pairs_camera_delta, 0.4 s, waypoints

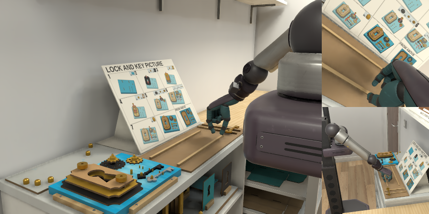R 196 81 1059, 1 98 22, -82 -12 55, 7, tips 15 31 125, 15 62 126, 6 43 74, -10 40 66, -21 39 60. Base. Camera 346, 0 -98 -22

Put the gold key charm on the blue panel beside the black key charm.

position x=+68 y=-16 z=+87 rotation rx=-0.4 ry=-1.3 rz=+0.3 grip=+1 thumb thumb_x=+0 thumb_y=+0 thumb_z=+0 middle middle_x=+0 middle_y=+0 middle_z=+0 ring ring_x=+0 ring_y=+0 ring_z=+0 little little_x=+0 little_y=+0 little_z=+0
